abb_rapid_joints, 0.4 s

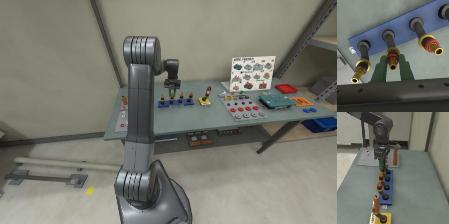R joints 37 44 64 0 71 3, 494 -408 110, 0 0 -100, -64 -77 0, 22. Torso joints 431. Base. Camera -97 -42 619, 62 -35 -70, -49 -87 0
MoveAbsJ [36.9,44.4,64.2,0.0,71.3,2.6], vmax, fine, tool0;
g_MoveTo 22.0;
Set_torso [431.1];
Set_base [0.0,0.0,0.0];

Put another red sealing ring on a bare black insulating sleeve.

MoveAbsJ [36.8,44.5,64.1,0.0,71.4,2.7], vmax, fine, tool0;
g_MoveTo 32.9;
Set_base [0.0,0.1,0.0];
